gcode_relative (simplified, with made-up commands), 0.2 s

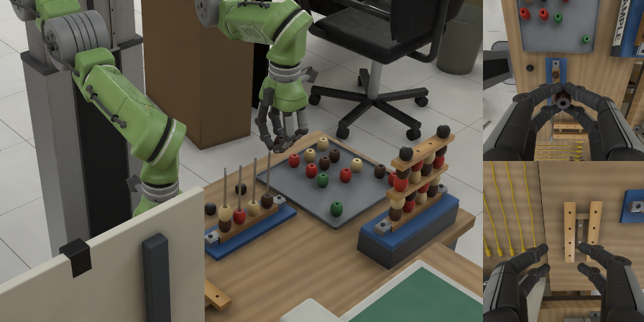R 554 -272 127, 0 0 -100, -1 100 0, 46, tips 18 -31 146, 18 31 147, -18 31 147, -18 -31 147. L 496 66 202, 1 0 -100, 100 1 1, 0, tips 19 8 145, 18 -8 145, -18 -8 145, -18 7 145. Base. Camera 1361 -853 1019, -60 57 -57, 67 74 3

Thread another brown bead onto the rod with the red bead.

T1 G91 G1 X0.0 Y-0.3 Z-0.1
T2 G91 G1 X-11.6 Y-39.7 Z8.2 A0.0 B0.0 C0.0 S0.6
